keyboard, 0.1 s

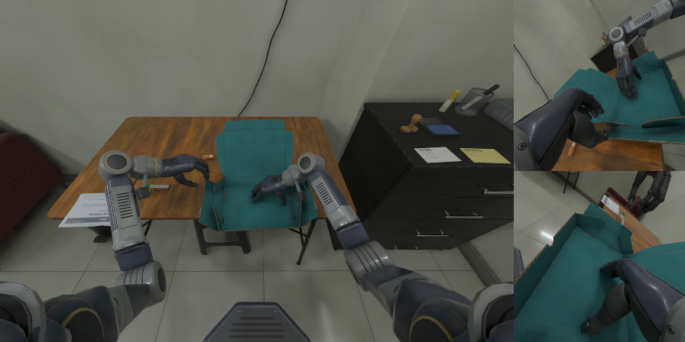R 47 624 398, -5 100 -4, -99 -4 12, 96, tips 15 -13 122, 21 106 124, 4 106 125, -13 107 121, -28 105 102. L -195 496 404, 33 93 17, -79 37 -48, 30, tips 15 -24 125, 21 -69 126, 4 -69 125, -13 -70 121, -27 -72 109. Base. Head 0 48. Camera 639, 0 74 67, 100 0 0

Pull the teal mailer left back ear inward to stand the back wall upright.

R> x7 L> d3 f2 w3 e4 j1 x1
